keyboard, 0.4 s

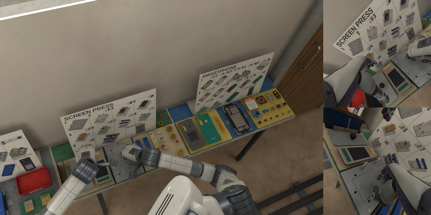R -39 1371 515, -3 100 2, -80 -3 60, 9, tips 18 29 106, 18 64 107, 6 43 74, -10 40 66, -22 39 60. L -188 1232 454, 0 100 0, 24 0 -97, 96, tips 15 12 123, 21 -106 124, 4 -106 125, -13 -107 122, -28 -104 102. Base. Camera 1404, 7 86 51, 100 -8 0

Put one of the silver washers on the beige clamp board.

R> f4 s1
